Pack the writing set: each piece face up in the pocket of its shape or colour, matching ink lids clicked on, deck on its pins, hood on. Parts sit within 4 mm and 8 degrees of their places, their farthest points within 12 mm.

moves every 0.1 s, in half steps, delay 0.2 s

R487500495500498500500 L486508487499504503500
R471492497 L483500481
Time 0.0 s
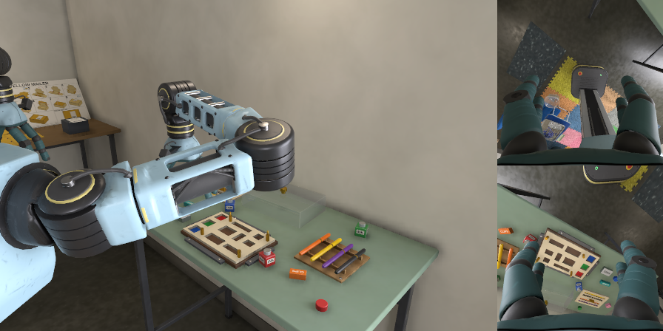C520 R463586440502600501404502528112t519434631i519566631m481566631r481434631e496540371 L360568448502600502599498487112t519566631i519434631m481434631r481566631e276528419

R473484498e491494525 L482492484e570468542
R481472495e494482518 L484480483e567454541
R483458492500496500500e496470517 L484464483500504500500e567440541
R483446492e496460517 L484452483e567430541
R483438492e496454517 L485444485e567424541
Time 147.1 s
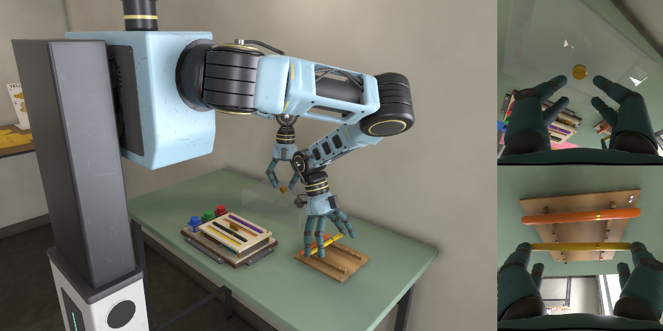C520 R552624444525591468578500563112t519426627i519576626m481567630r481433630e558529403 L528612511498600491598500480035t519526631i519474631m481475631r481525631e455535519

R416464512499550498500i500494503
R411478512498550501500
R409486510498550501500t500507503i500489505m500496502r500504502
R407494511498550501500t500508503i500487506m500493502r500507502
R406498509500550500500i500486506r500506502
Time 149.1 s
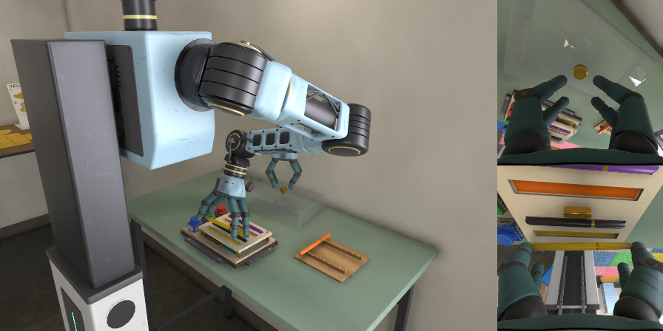C520 R479618452472591470573499431112t519426627i519576626m481568629r481433631e547544418 L527612511498600491598500480035t519526631i519474631m481475631r481525631e455535519

R497504499500502500500
Rt500503502i500494503m500501500
R499500498500500500500t500507503i500489505m500496502r500504501
Rt500511505i500483507m500489504r500511503
R499504498t500515506i500478508m500484505r500516505
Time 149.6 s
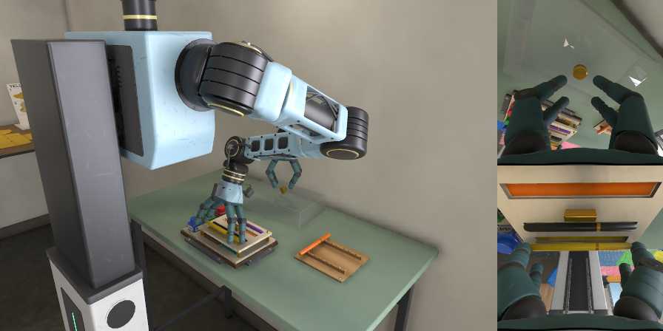C520 R478621453471591471570500428112t519425626i519576626m481570629r481432630e546546419 L528612511498600491598500480035t519526631i519474631m481475631r481525631e455535519

R497508499t500511505i500482507m500492503r500508503
R497510499500502500500t500507503i500486506m500500501r500499500
R497508499t500506502i500488505m500506498r500493498
R499506498t500505502i499490504m500507497r500492497
Rt500504502i499491504m500507497r500493498
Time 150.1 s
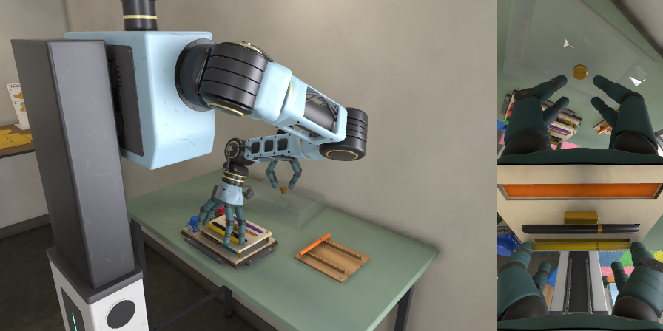C520 R478622453471591472570500428112t519427627i519576626m481559633r481442633e546546418 L527612511498600491598500480035t519526631i519474631m481475631r481525631e455535519

Ri499493504m500506498r500495498
Rt500503502i499495503m500506498r500494498
hold
Rt500503501i500496502m500502499r500498499
R497498499t500501500i500498500m500499500r500501500
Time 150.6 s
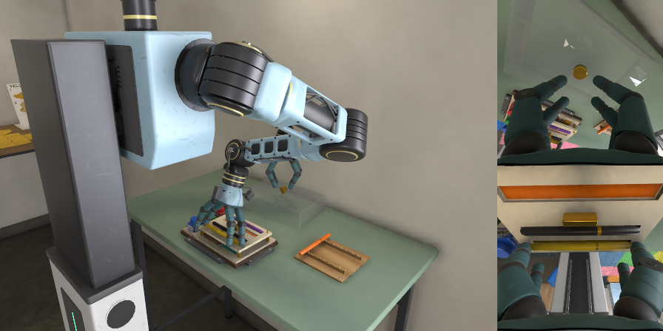C520 R478623452470591472569500428112t519426627i519576626m481568630r481433630e546547418 L527612511498600491598500480035t519526631i519474631m481475631r481525631e455535519

Rt500499499i500501499m500499501r500502501
Rt500497498i500503498m500501500r500499500
R500494500500498500500t500495496i500505496m500504498r500496498
R504478498500494500500t500492494i500507495m500513491r500486491
R513464499500488500500t500496497i500503497m500512492
R532464497500476500500i500501499
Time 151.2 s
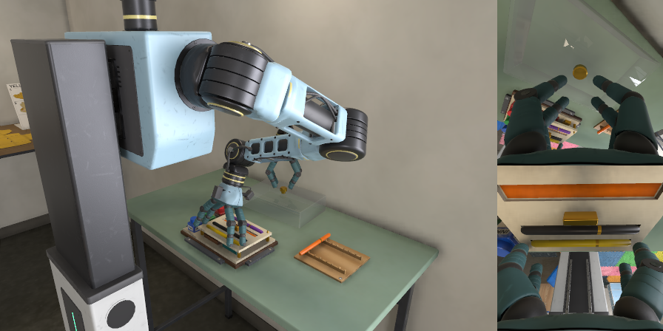C520 R478622453471591472570500428112t519422623i519580623m481571628r481430629e546547418 L527612511498600491598500480035t519526631i519474631m481475631r481525631e455535519

R553474497500464500500
R570486496500456500500m500501499
R576494496499452498500
R576498496499450498500i500499500
R576498496499450498500
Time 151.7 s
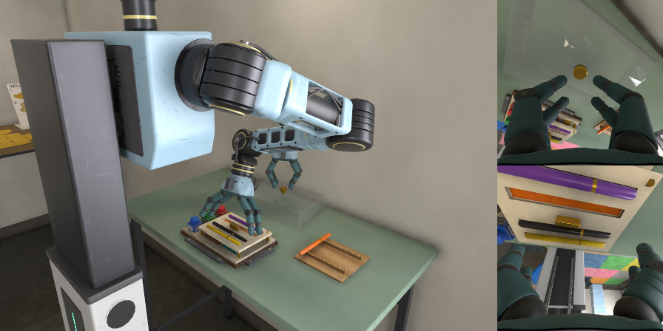C520 R488617452477591466584501445112t519419621i519582621m481581621r481419621e549542418 L527612511498600491598500480035t519526631i519474631m481475631r481525631e455535519

R576498496500450500500
R578498495500450500500
R576500496499450498500i500501500
R576500496499450498500
R576500496499452498500
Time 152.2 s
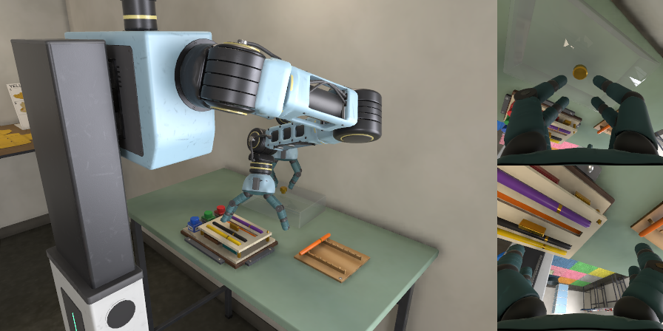C520 R507617451492591460599501483112t519419621i519581621m481581621r481419621e552536416 L528612511498600491598500480035t519526631i519474631m481475631r481525631e455535519

R576498496500452500500
R576498496500452500500
R576498494499450498500
R576498494501450497500
R576500494501450497500
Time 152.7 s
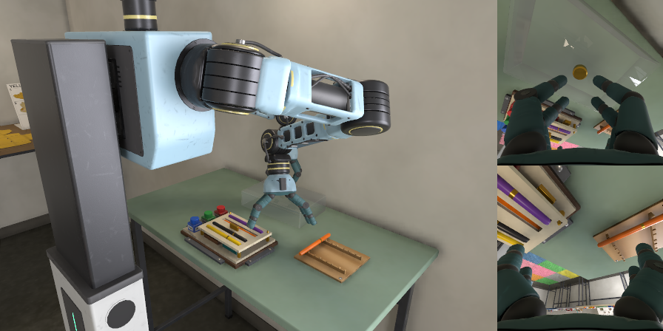C520 R524617451507591460598501519112t519419621i519582621m481581621r481419621e554532414 L528612511498600491598500480035t519526631i519474631m481475631r481525631e455535519

R576500496502452499500
R576504494500450500500
R574512495499450498500
R568524495499452498500
R549534497499462498500
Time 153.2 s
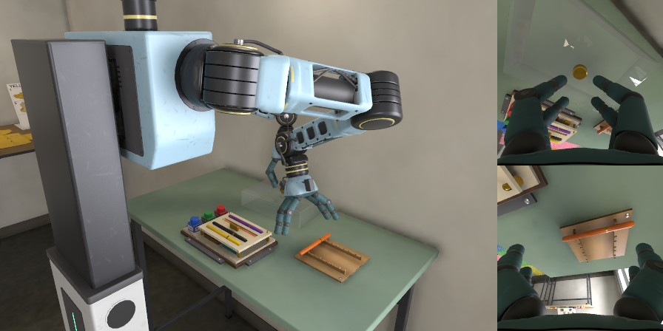C520 R539617450520592465586500550112t519419621i519582621m481581621r481419621e557528410 L528612511498600491598500480035t519526631i519474631m481475631r481525631e455535519

R527540497502472499500
R510530498502484499500
hold
hold
hold
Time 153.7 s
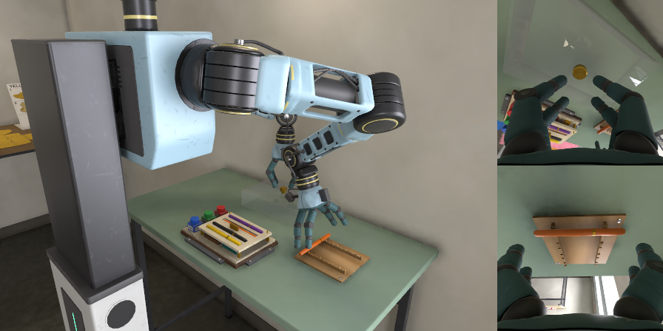C520 R548624449528591471572500569112t519419621i519582621m481581621r481419621e557529408 L528612511498600491598500480035t519526631i519474631m481475631r481525631e455535519

R494506501
R492514501500498500500
R492524501
R496530502
R497526499
R497518499
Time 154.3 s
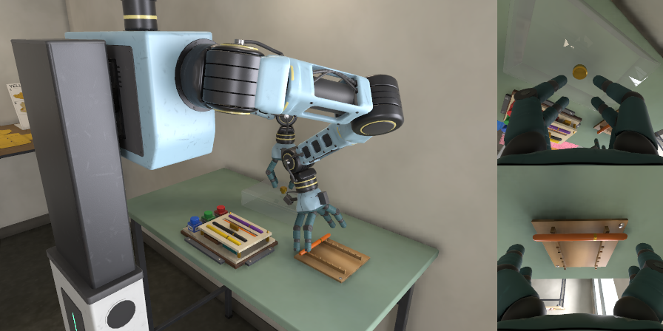C520 R547626450528591471572500570112t519419621i519582621m481581621r481419621e556530409 L528612511498600491598500480035t519526631i519474631m481475631r481525631e455535519

R497508499
hold
hold
hold
R497500499t500505504i500495504m500495504r500505504
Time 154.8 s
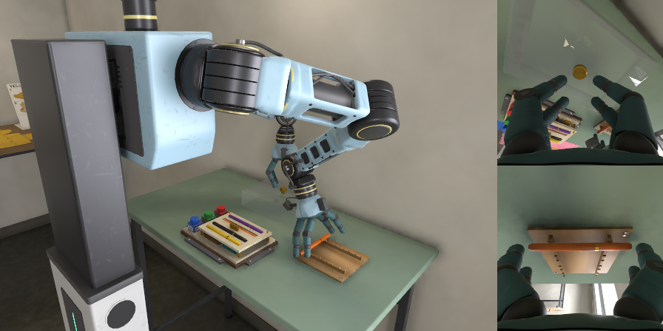C520 R547630450528591471572500570112t519419621i519582621m481581621r481419621e555533410 L528612511498600491598500480035t519526631i519474631m481475631r481525631e455535519

Ri500490507
Rt500505503i500494504
Rt500506504i500494504m500494504r500505504
Rt500501501i500496502m500498501r500502501
Rt500505502i500490504m500493503r500507503
Rt500509504i500483507m500488505r500512505
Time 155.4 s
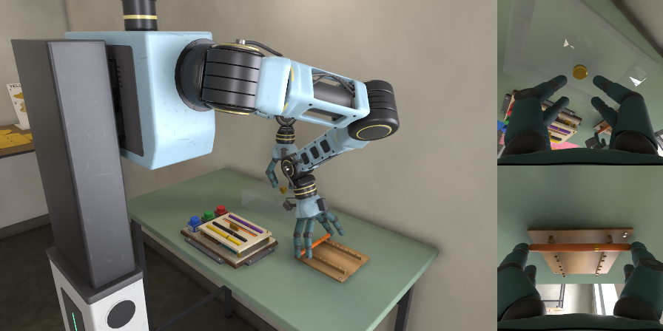C520 R547630450528591471572500570112t519424625i519576626m481575626r481424626e555533410 L528612511498600491598500480035t519526631i519474631m481475631r481525631e455535519

Rt500512505i500480508m500484506r500516506
Ri500480507
Rt500512506m500491503r500509503
R499502498t500510504i500484506m500499500r500501500
R499498498t500508504i500488506m500505499r500495499
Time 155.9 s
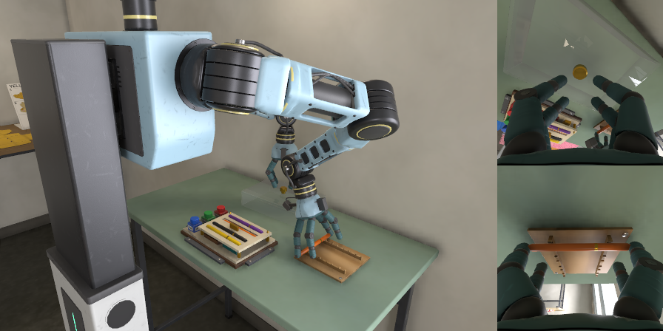C520 R547630450528592471572500570112t519425625i519574627m481560632r481440632e555533410 L528612511498600491598500480035t519526631i519474631m481475631r481525631e455535519

R497484499499506498500t500506503i500490505m500508498r500492498
R496466500499516498500i500491504m500508497r500492497
R486450504500528500500t500504502m500506497r500494497
R473442507500540500500i500492503m500505498r500495498
R456446510500546500500t500504502i500493503
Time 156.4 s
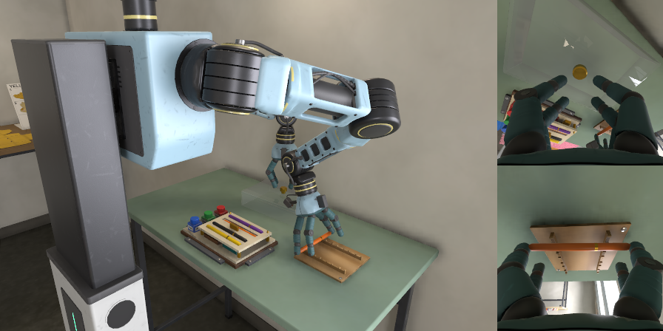C520 R547627450527591470575500566112t519425626i519575627m481566630r481434630e556532410 L528612511498600491598500480035t519526631i519474631m481475631r481525631e455535519

R446456512500550500500m500503499r500497499
R439468515500548500500t500505502i500491504m500499500r500501500
R435478517498548501500t500509504i500485506m500494502r500507502e488504529
R431486516498548501500t500513505i500479507m500487504r500513504
R431492516498550501500t500514505i500477508m500486504r500514504
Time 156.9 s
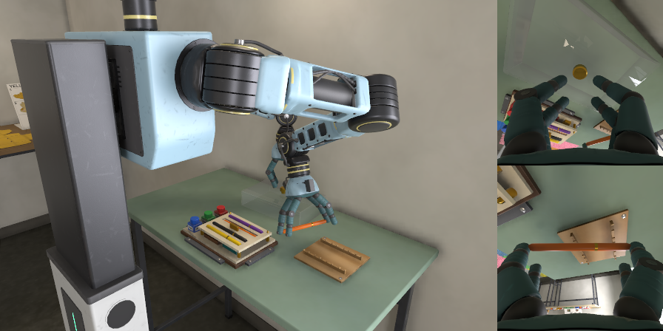C520 R537618452516592463593499537112t519424625i519575626m481569629r481431629e556530411 L528612511498600491598500480035t519526631i519474631m481475631r481525631e455535519

R428496515500550500500t500510505i500482507m500495502r500505502
R430498514500550500500t500507504i500486506m500503500r500497500
R430498514500548500500t500506503i500489505m500508498r500492498
R430498514501548502500t500506502i500491504m500508497r500492497
R431498516501548502500t500505502i500492503m500507497r500493497
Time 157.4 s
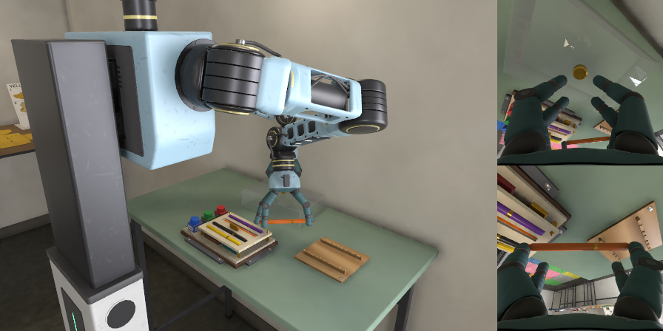C520 R522616456501591459600499501112t519424626i519574627m481560632r481440632e553532416 L528612511498600491598500480035t519526631i519474631m481475631r481525631e455535519

R431500516500550500500m500505498r500494498
R429500517500550500500t500504502i500493503m500504498r500496498
R430500514500550500500m500503499r500497499
R430500514503548501500t500505503i500491504m500501500r500501500
R430500514503548501500t500509504i500485506m500494502r500506502
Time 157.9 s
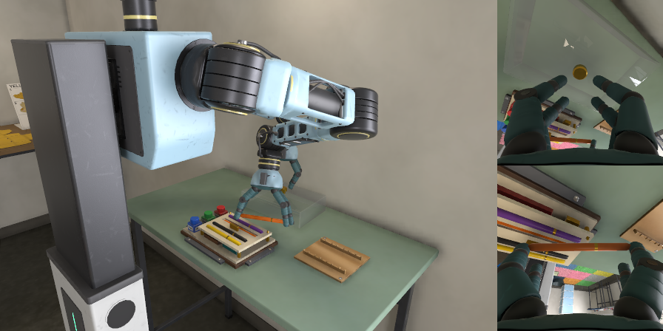C520 R507616459486591461594499466112t519424625i519574626m481569629r481431629e550536419 L528612511498600491598500480035t519526631i519474631m481475631r481525631e455535519

R429504513500548500500t500513506i500479508m500486505r500513505
R434508513500548500500t500514506i500477508m500486505r500514505
R447520509500540500500t500510505i500483507m500494502r500505502
R466528506501528502500t500508504i500486506m500503499r500497499
R483524501501516502500t500506503i500489505m500508497r500492497
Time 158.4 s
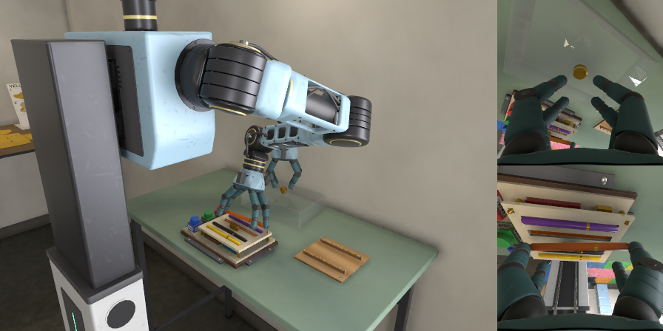C520 R492617463474591469576499435112t519425626i519574627m481558633r481442633e548540421 L527612511498600491598500480035t519526631i519474631m481475631r481525631e455535519

R494514501t500505502i500490504m500508497r500492497
Ri500491504m500507497r500493497
Rt500504502i500492503m500506498r500494498
Ri500493503
Rt500504502i500494503m500504499r500496499 L497500499
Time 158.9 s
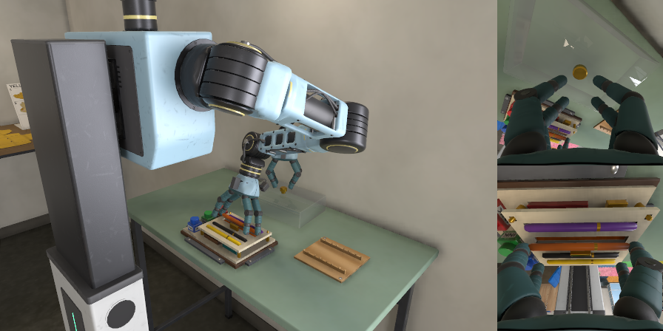C520 R489621463470591472569500428112t519424625i519574627m481566630r481433630e547544420 L528612511498600491598500480035t519526631i519474631m481475631r481525631e455535519

R499504498t500505503i500492504m500501500r500500499 L497506499
R498508496t500509504i500487505m500494502r500506502 L498514501500502500500
R498510496t500512505i500480507m500487504r500513504 L498522501
R499508498t500514505i500478507m500485504r500514504 L497526499
Rt500510504i500483506m500494502r500506502 L497522499
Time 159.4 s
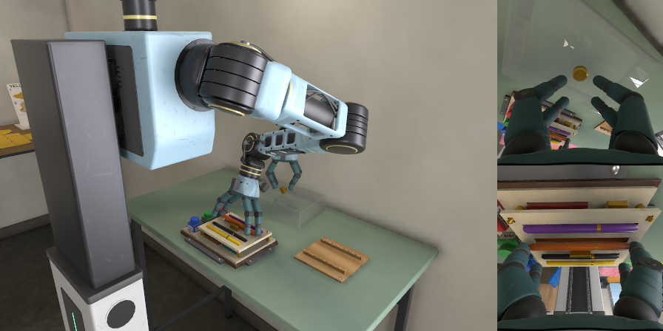C520 R489622463470591472569500428112t519425626i519574627m481567630r481433629e546544420 L527614511498600491598500480035t519526631i519474631m481475631r481525631e455536518

Rt500507503i500487505m500502499r500498499 L498516496
Rt500506503i500489505m500508498r500493498 L499508498
Rt500505502i500490504m500508497r500492497
Rt500504503i500492504m500507498r500492498
Rt500504502m500506498r500494498 L497498499
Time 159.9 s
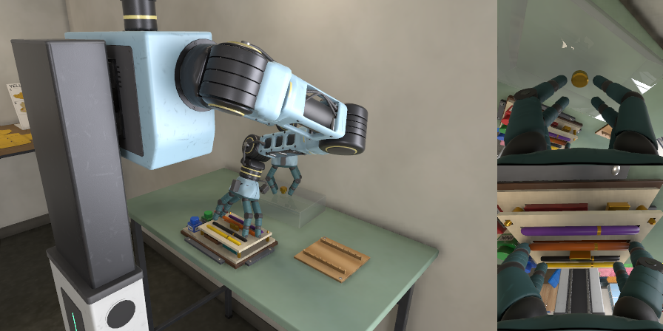C520 R489623463470591472569500428112t519425626i519574627m481563631r481437631e546544420 L528618511498600491598500479035t519526631i519474631m481475631r481525631e456538516

Rt500504502i500493503r500495498
Rm500503499
Ri500494503m500503499
R499500498t500507503i500489505m500497501r500504502
Rt500511505i500483507m500490503r500510504 L497498497
Rt500513506i500477508m500485505r500515505
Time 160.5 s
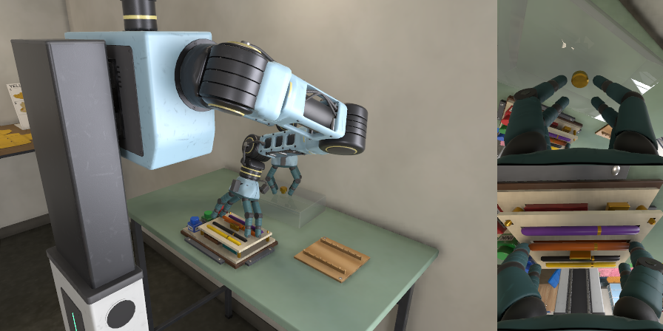C520 R489623463470591472569500428112t519424626i519574627m481570629r481430628e546544420 L528618511498600491598500479035t519526631i519474631m481475631r481525631e456538516

R499500498t500511505i500480507m500490503r500510503
Rt500508504i500485506m500499501r500501501
Rt500504502i500491504m500509497r500491497
Rt500502501i500495502m500514495r500486495
Rt500502500i500497501m500504498r500496498 Lt500488500i500512500m500511500r500489500
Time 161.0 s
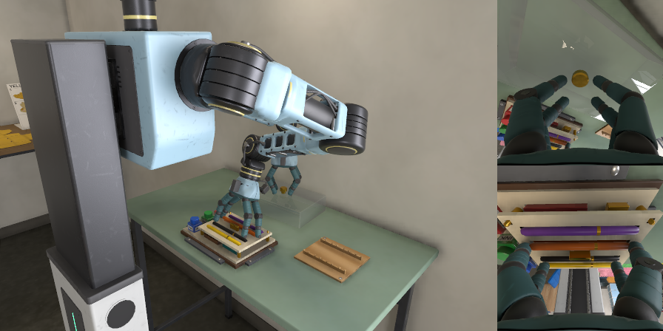C520 R489623463471591472569500428112t519425626i519574627m481558633r481442633e546544420 L527618511498600491598500479035t519526631i519474631m481475631r481525631e456538517

R499498498t500501500i500499500m500493502r500507502 L499500498t500496500i500507499m500506499r500493499
Rt500499499i500502499m500493503r500507503 Lt500497500i500504500m500503500r500496500
Rt500496498i500504498m500498502r500502502 Lt500499500i500505500m500504500r500495500
R497492499t500492495i500507495m500513494r500488495 Lt500499500i500501500
R497482499t500495496i500503497m500515492r500485492 Lt499500500i500500499
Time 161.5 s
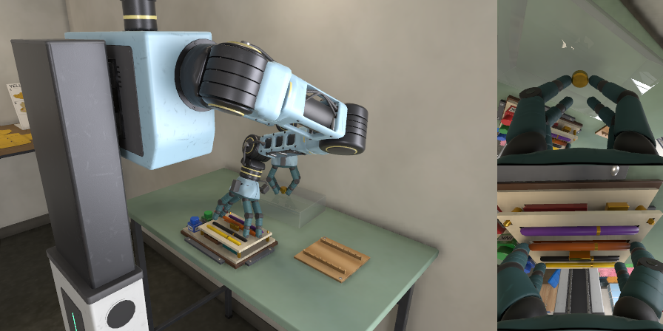C520 R489623463471591472569500428112t519424625i519575626m481562632r481438631e546544420 L528618511498600491598500479023t519520631i519480631m481481631r481519631e456538516

R499472494t500501500i500501499m500513493r500487493 Lt500496499i500506498m500504499r500496499
R507464486t500504502i500499500 Lt500492497i500513496m500509496r500490496
R514466472i500499501m500504498r500496498 Li500514496m500509496
R525472457 Lt500492498i500514496m500508497r500492497
R533482440 L497498499t500492498r500495498
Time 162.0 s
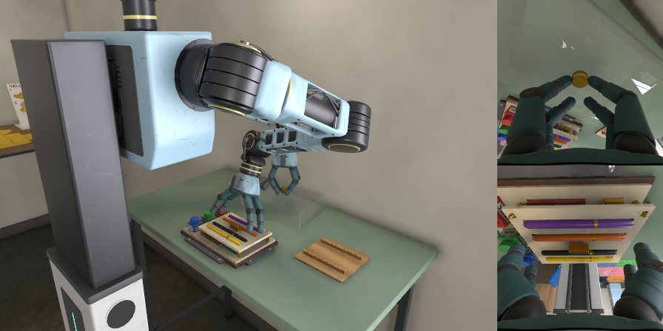C520 R490619462470591472569500428112t519420622i519579623m481576625r481424625e548542419 L528618511498600491598500479020t518518631i519482631m481487630r481512630e456538516

R540490431499498498500i500499500 Li500514495m500503499
R543496427 Lt500491497
R543498427
R543500427 L497488499
R542500426 L497472497
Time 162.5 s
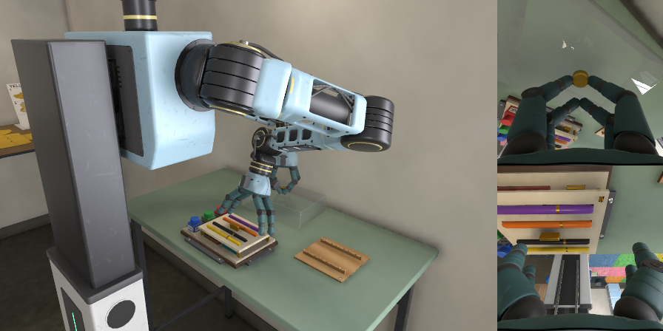C520 R498615449471592472570500428112t519422623i519578624m481578624r481422624e556538404 L528618511498600491598500479018t518517631i519483631m481493628r481506628e456538516

R540500426e515478424 L490446491
R540500426e512474425 L477424477498502501500t500490497i500516494m500505498r500495498
R541500428 L457414455499504503500t500488495i500519492m500508496r500492496
R541498428 L436422432t500486495i500521491m500510495r500490495
R539500433 L418440413500504504500t500485494i500524489m500512494r500488494
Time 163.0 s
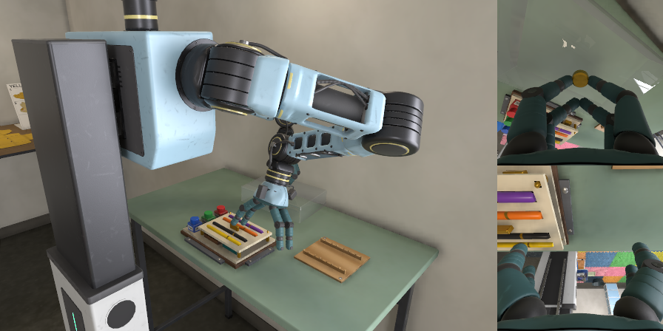C520 R507615435471592472570500428112t519422623i519578624m481578624r481422624e559534390 L527611510498600491598500479018t518517631i519483631m481493627r481506628e454534520

R534502438 L408462402498504505500t500484493i500526487m500514493r500486492
R529506446 L404480397498506505500
R526508454 L403492395
R520512465 L403496395497504503500
R511516476 L402498396498504505500
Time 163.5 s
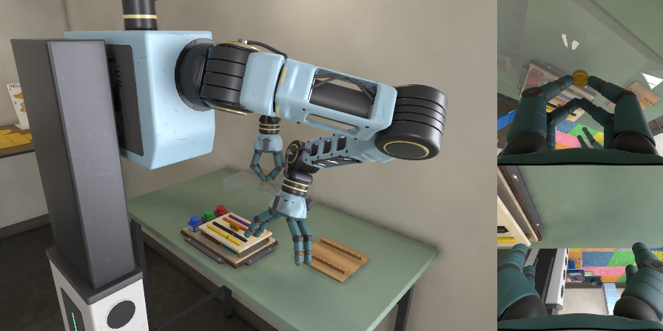C520 R515616421471592472570500428112t519422623i519578624m481578624r481422624e558530374 L511600492496599490597502476017t518516630i519483631m481494627r481505627e445529528

R505516487 L405498399496504506500
L413500409498504505500e505506496
L429502426497504503500
L449506446
L467506464
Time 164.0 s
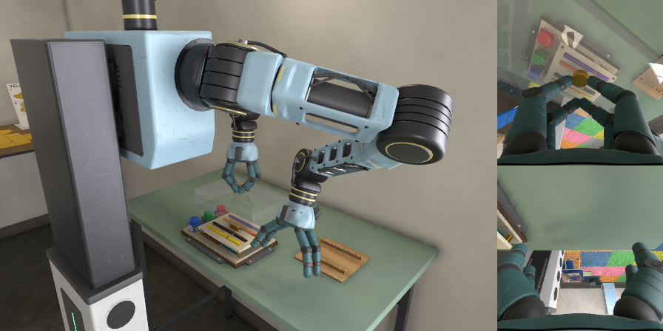C520 R518619416471591472570500428112t519422623i519578624m481578624r481422624e557530370 L492600471493599489596504473017t518516630i519483631m481494627r481505627e442531530

R497498499 L481504482
hold
hold
L497498499
hold
